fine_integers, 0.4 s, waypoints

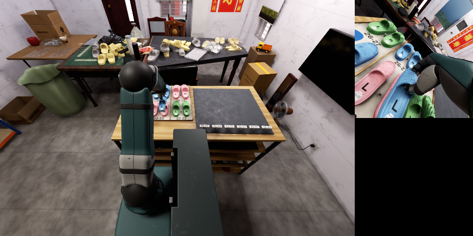R 52 -625 112, -6 -6 -100, 4 -100 6, 32, tips 16 22 124, 22 70 125, 4 69 125. Base. Head -90 50. Camera -60 96 746, 0 -64 -77, -100 0 0
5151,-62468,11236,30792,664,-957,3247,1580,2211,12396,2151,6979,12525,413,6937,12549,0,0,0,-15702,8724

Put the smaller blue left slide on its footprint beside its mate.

5137,-62466,11250,30794,666,-951,1786,1675,3125,12289,2081,6254,12386,415,6453,12400,11001,-14,-27,-15694,8725
